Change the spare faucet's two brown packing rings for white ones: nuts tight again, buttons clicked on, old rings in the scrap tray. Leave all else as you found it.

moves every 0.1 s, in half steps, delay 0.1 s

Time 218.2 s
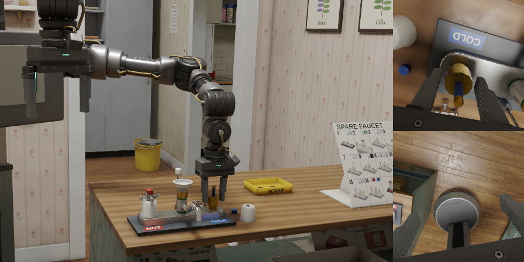C511 R433543492500600501435501424110e371470504 L516625609500600500413500450046e495533660

L498502502500396500500e502498498
L500498500500434500500
L500498500500472500477
L500500500500492500500
L500500500500496500500
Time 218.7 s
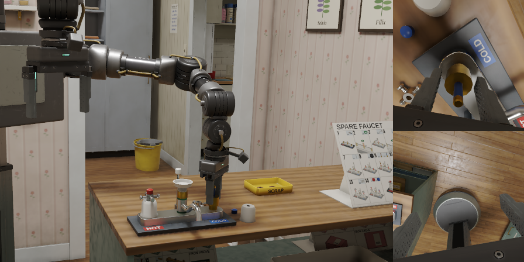C511 R433543492500600501435501424110e371470504 L516625609500600500459500409041e495533660

hold
hold
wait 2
L498500500500544500500
L498500500500590500500
L498500500500608500500e501484496
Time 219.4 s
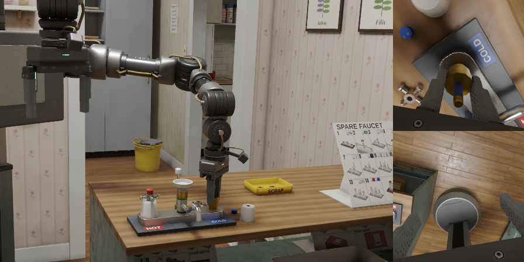C511 R433543492500600501435501424110e371470504 L516625609500600500449500414032e495533660

L498500500500608500500
L498500500500608500500
L498500500500610500500e501480494
L498500500500608500500
L498500500500608500500
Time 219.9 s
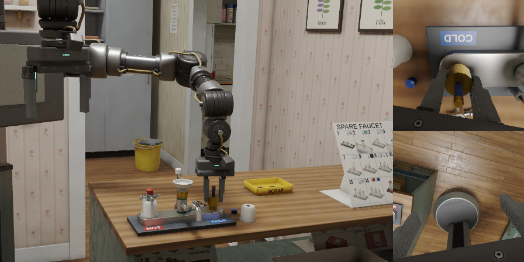C511 R433543492500600501435501424110e371470504 L516625609500600500400500496032e496528659

L498500500500610500500
L498500500500610500500e501480492
L498500500500608500500
L498500500500610500500
L498500500500608500500
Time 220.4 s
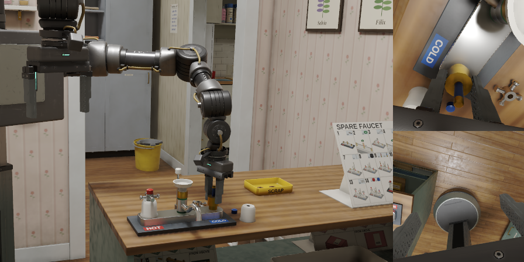C511 R433543492500600501435501424110e371469504 L516625609500600500435500576032e496524657

L498500500500610498500
L498500500500610498500e500494500
L498500500500610500500e500504502
L498500500500610500500
L498500500500608500500e500504502
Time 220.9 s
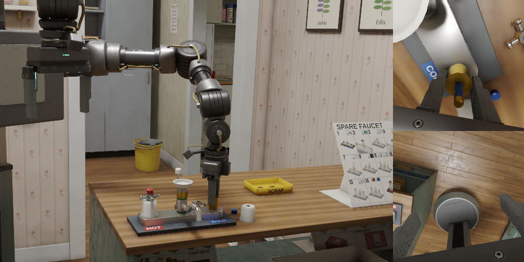C511 R433543492500600501435501424110e371470504 L516625609500600500529500596032e496522656

L498500500500610500500
L498500500500608500500e500502500
L498500500500608498500
L498500500500610498500e501502504
L498500500500610498500
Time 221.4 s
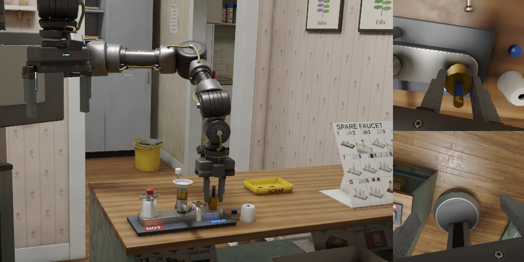C511 R433543492500600501435501424110e371470504 L516625609500600500598500519032e496522656

L498500500500608498500e501504504
L498500500500610498500
L498500500500602498500
L500500500500568498500
L500500500500530498514
